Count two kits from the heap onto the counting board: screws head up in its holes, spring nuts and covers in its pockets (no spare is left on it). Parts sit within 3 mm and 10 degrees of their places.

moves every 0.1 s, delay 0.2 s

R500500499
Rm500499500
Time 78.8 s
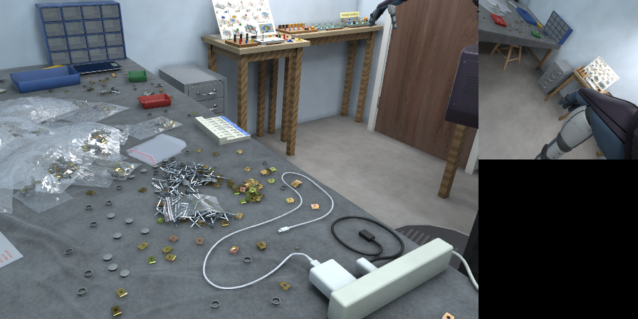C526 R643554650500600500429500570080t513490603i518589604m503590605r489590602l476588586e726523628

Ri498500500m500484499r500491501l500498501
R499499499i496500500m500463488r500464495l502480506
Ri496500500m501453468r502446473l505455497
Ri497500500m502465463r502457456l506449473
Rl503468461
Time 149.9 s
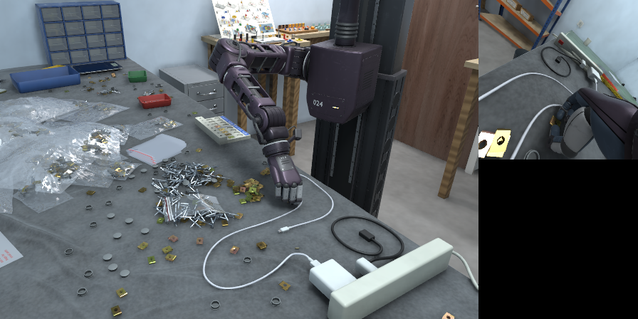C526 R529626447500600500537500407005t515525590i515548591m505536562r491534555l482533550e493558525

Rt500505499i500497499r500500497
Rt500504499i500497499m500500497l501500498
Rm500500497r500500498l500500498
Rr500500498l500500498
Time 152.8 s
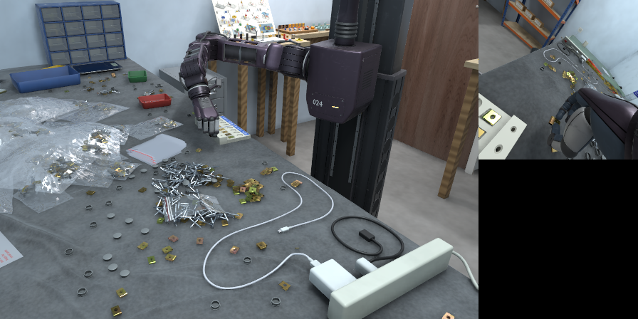C526 R479614527500600499542499409003t514527590i515548591m505537558r492534551l482534546e479568613

R500500561
R502502557501499500500e536523542
R504504550
R504509536
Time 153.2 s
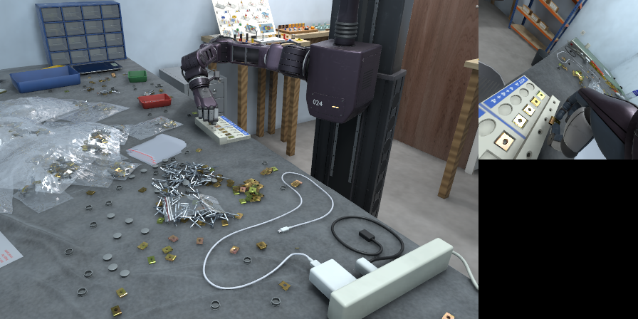C526 R479614551500600499544499410003t514527590i515548591m505537558r492534551l482534546e492576631

R503511525501499500500e519506516
R502512514e511500509
R501511507501499500500
R500508502501499500500
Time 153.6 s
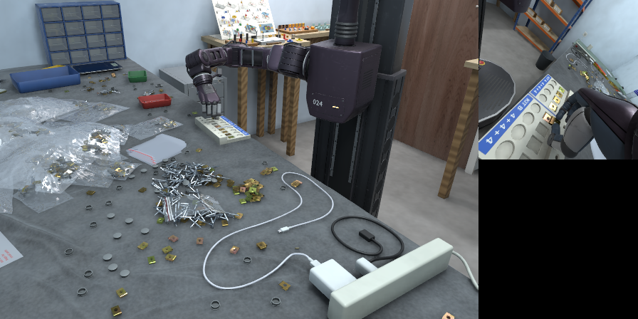C526 R480618562500600499545499411003t514527590i515548591m505537558r492534551l482534546e500580638

hold
hold
hold
hold
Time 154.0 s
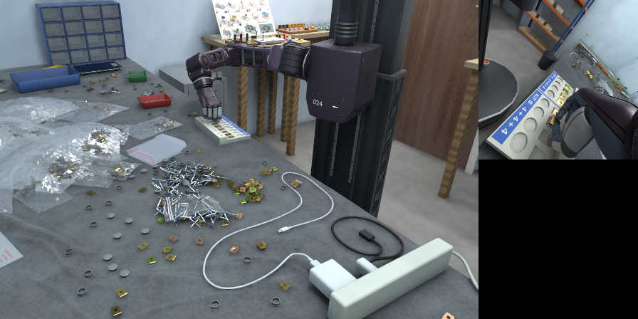C526 R480620563500600500546500411003t514527590i515548591m505537558r492534551l482534546e500579639

hold
hold
R500500498
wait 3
R501502500500501500500
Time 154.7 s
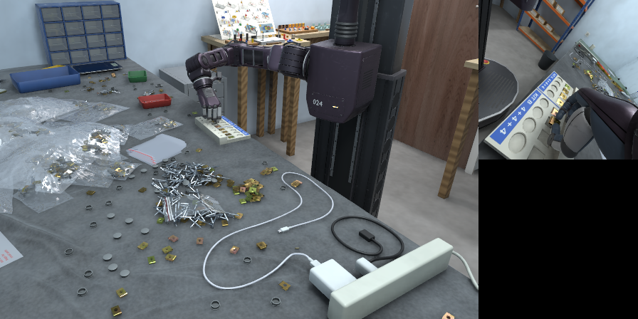C526 R480620562500600500546500411003t514527590i515548591m505537558r492534551l482534546e500579638

R501505500
R501506500500501500500
R501506500500501500500
hold
hold
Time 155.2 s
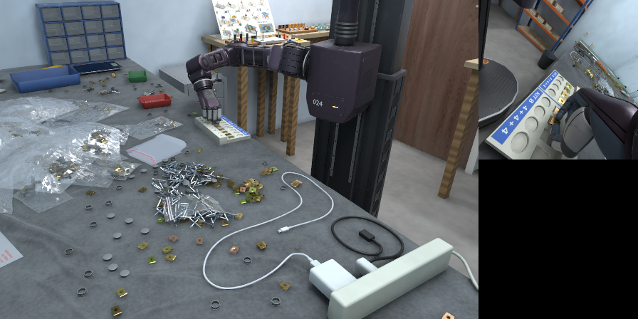C526 R480622562500600500545500410003t514527590i515548592m505537558r492534551l482534546e501579639

hold
Rt501501500
Ri500499500
Rt500499500i500501500
Rt500496500i500503500
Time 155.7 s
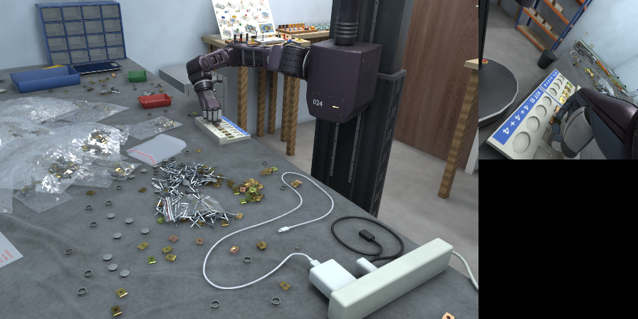C526 R480622563500600500544500410003t515527590i515548592m505537558r492534551l482534546e501580639

Ri499504500
Rt499498500i499505500m500500501r500500501l500500501
R501499499t499500500m500500503r500500502l500499502
R501498499t500501500m500500504l500499502
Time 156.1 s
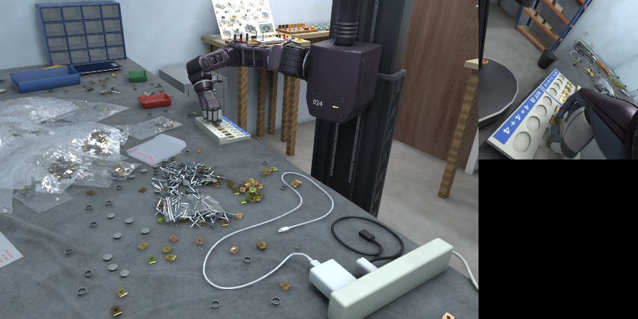C526 R480622563500600500544500410008t515524590i515552592m505537558r492534551l482534547e501580639

R501497499r500500502l500499502
R500494500500502500500
R499490501500505500500r500500501
R496484506500510500500r500500501
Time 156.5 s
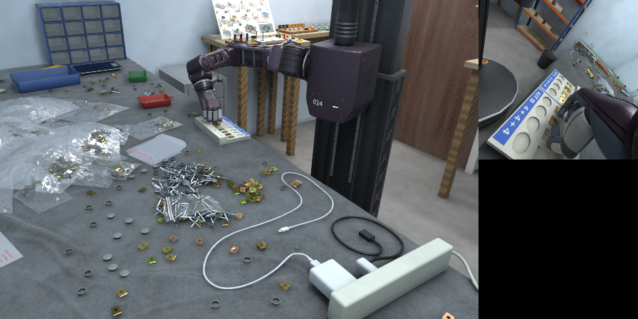C526 R481621563500600500544500410008t514525590i515554592m505537562r492534554l482533549e501580639

R492481512500515500500l500500501e513498509
R485482522500519500500e521493516
R480487531501520500500e524487517
R475493538501520500500e525485516
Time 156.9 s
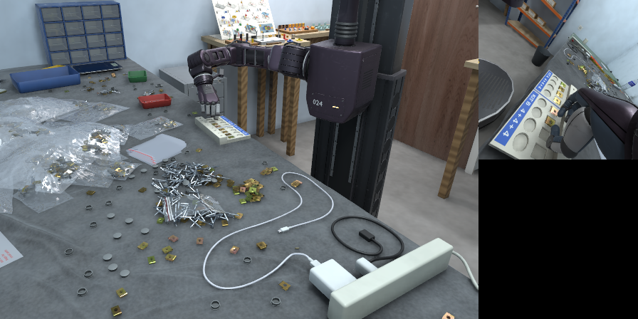C526 R478616566500600500531500405008t514525590i515554592m505537562r492534555l482533550e506579643

R473497540501520500500m500500501e523483514
R473499541500520500500e523491512
R474500539500519501500
R477500535500519501500
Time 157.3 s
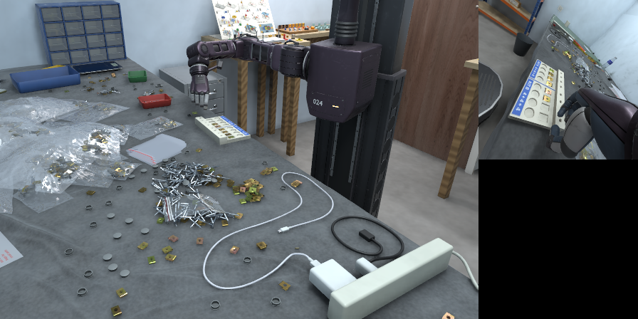C526 R469613580501600500504500400008t514525590i515554592m505537562r492534555l482533550e515574648

R480502530501519500500
R484502524501520500500
R487503518501520500500
R492505512500520500500
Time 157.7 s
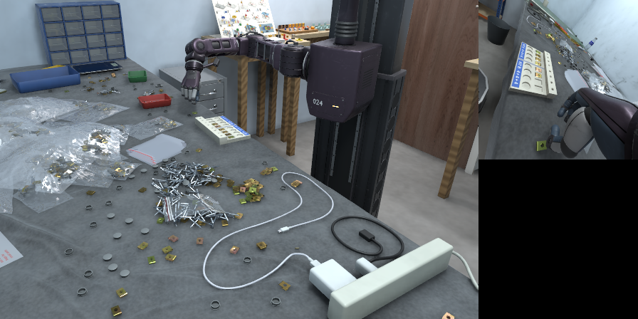C526 R460614595500600500476500403008t514525590i515554592m505537562r492534555l482533550e521573650

R495506508500518500500
R498504504500512501500
hold
R500500499
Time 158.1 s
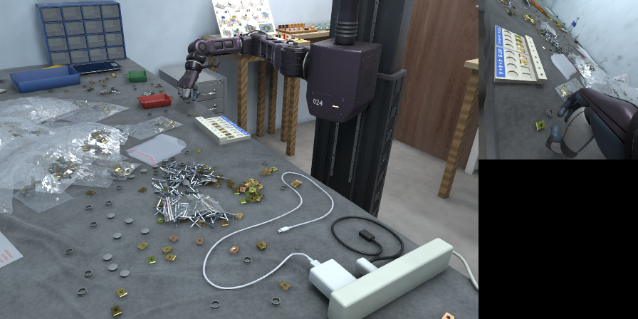C526 R458616599500600500454500411008t514525590i515554592m505537562r492534555l482533550e525572652

hold
hold
R500498498501493500500t500497500i500502500
R500496498501486500500
R500495498500481500500i500502500
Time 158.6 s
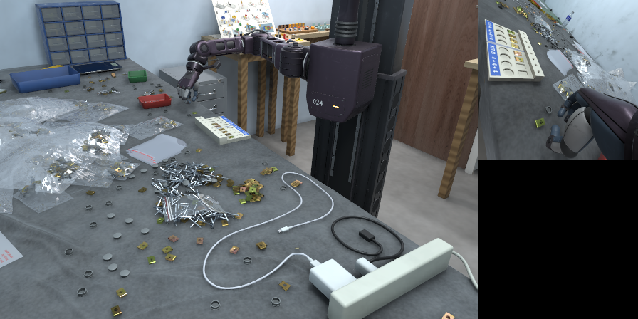C526 R458616599500600500455500410009t514524590i515555592m505537562r492534555l482533550e525572652

R501495497500480500500
R501495495500480500500
R501496494501480500500
R502498494500480499500
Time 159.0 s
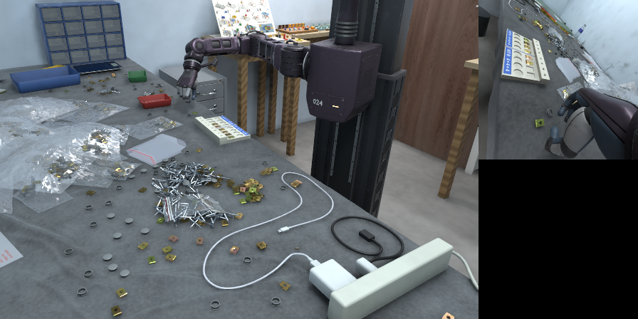C526 R458614599500600500476500403012t514522590i515557592m505537563r492534555l482533550e520573650

R502500494500480500500
R502502495500481500500
R501503496500481500500
R501503497500481500500
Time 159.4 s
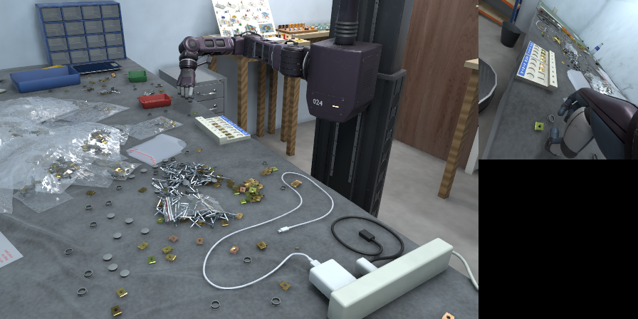C526 R458614597500600500505500400012t514522590i514557592m505537563r492534555l482533550e514573647

R500503497500480500500
R501504498501480500500e485469489
R501504498501482500500e485468489
R501502498500488500500e490482492
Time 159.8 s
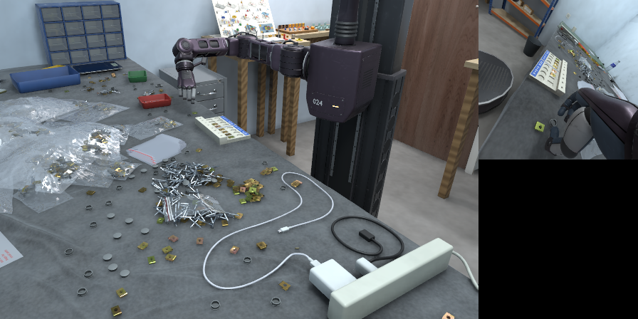C526 R458615596500600500531500405012t514522590i514557592m505537563r492534555l482533550e508569644

R500500499
hold
hold
R502508500501499500500e499497499
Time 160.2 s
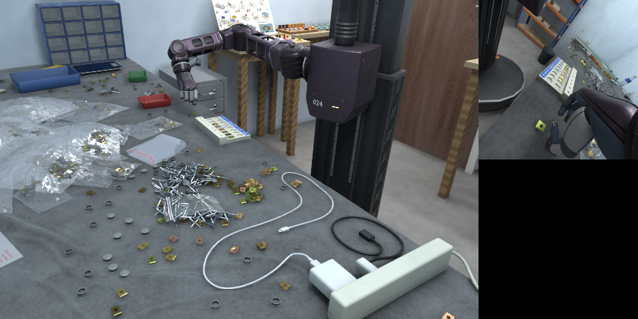C526 R458616596500600500541500409012t514522590i514557592m505537563r492534555l482533550e506564643

R504516501501498500500e497492497
R504521502501497500500e496491496
R504520502500497500500e496493496
R503516501
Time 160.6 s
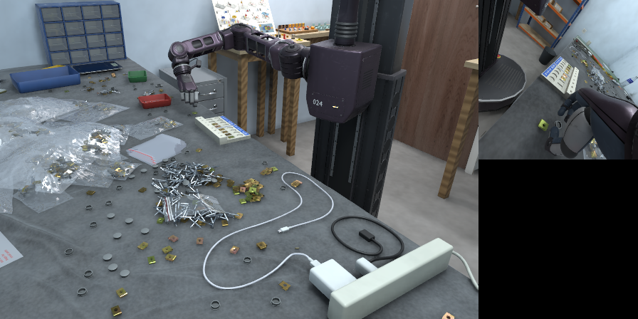C526 R459621596500600501543501410012t514522590i514557592m505537563r492534555l482533550e505562642

R503512500500499500500
R502507500
hold
hold
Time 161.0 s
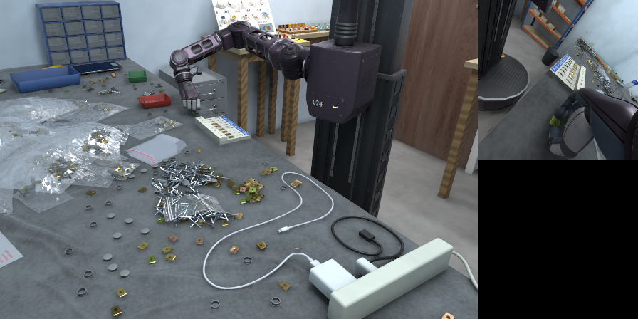C526 R460626597500600500544500410012t514522590i514557592m505537563r492534555l482533550e505562641

Rt500505500i500496500
hold
Ri500496500
Ri500496500
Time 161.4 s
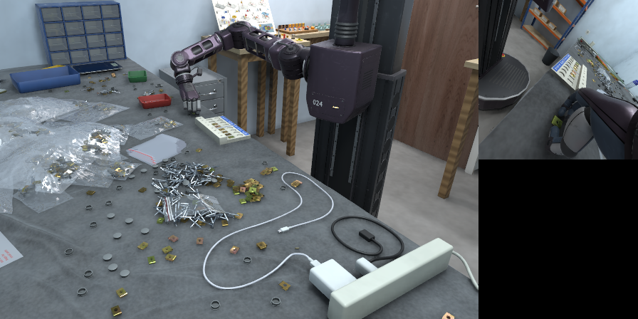C526 R460626597500600500545500410007t514526590i515553591m505537563r492534555l482533550e505562641

Rt500501500i500496501
Rt500501500i500496501
Rt500502500i500496500
Rt500501500i500500501
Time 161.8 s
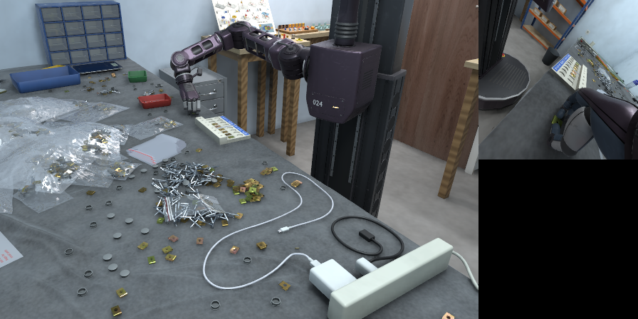C526 R460626597500600500545500410003t514527590i515549592m505537563r492534555l482533550e505562641

Rt500501499i500498499m500500499
Rt501503498i501496498m500500497r500500498l501500498
hold
Rt501504499m500500497r500500498
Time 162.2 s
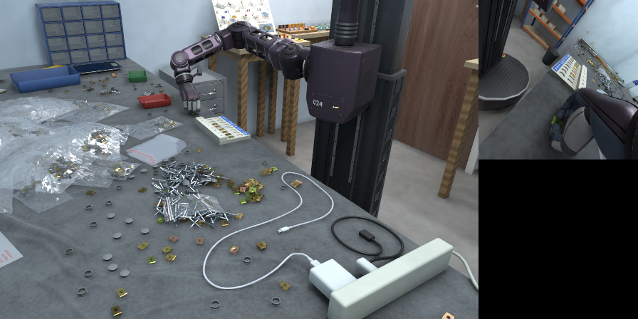C526 R460626597500600501545500410003t514527590i515549591m505537561r492534555l482533550e505562641

Rt500504499m500500497r500500498l501500498
Rr500500498
Rm500500497r500500498l500500498
hold
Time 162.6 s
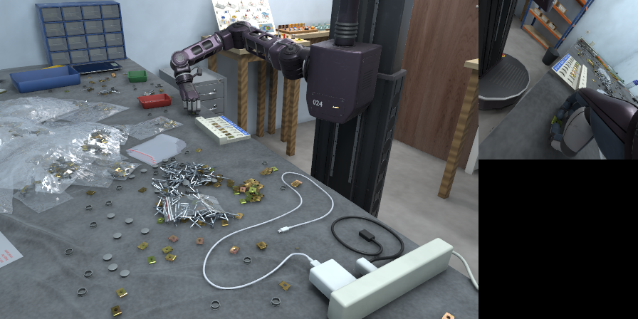C526 R460626597500600501545501410003t515527590i516549591m505537557r492534552l483533547e505562641

R500498499t500503499m500500498r500500498l500500498
R501493499i500497499r500501498l500501499
R502486497t500502499
R503479494m500500501r500501500
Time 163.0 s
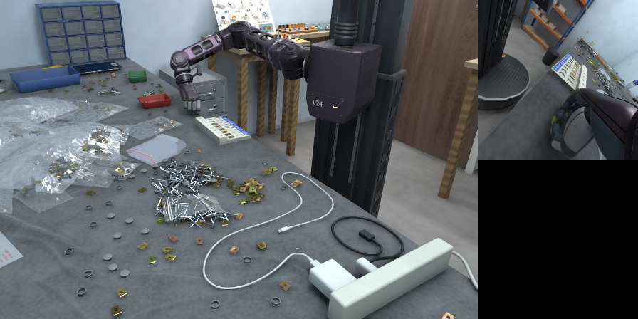C526 R460625597500600501545501411003t515527590i516548591m505537555r492534550l482533545e505561641

R508475486
R516475474i500498499m500500502r500500501l500500501
R524480461
R529489452
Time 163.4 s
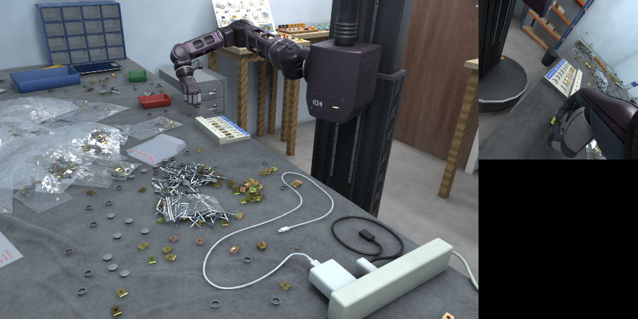C526 R463617592500600501545501410003t515527590i515548591m505537556r492535550l482534545e507559642

R529498452499499499500r500500501
R527503456m500500501
R521507465
R516510474
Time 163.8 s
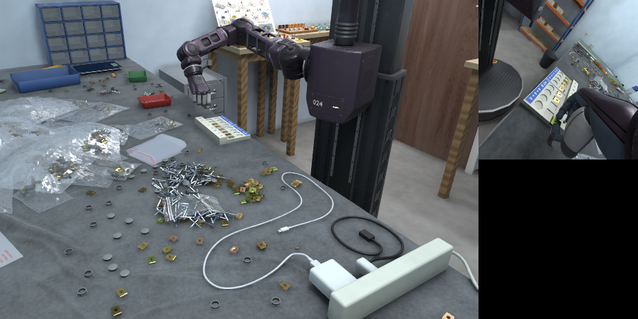C526 R473614575500600500545500411003t515527590i515548591m505537557r492535551l482534546e505559641

R510513483
R505513491
R502510496
hold
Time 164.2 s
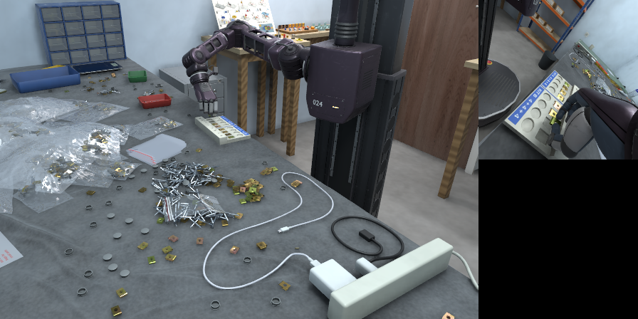C526 R478619567501600500545500411003t515527590i515548591m505537558r492535551l482534546e502561639

hold
hold
R501502500500500501500
R502505500
R502507500501501501500
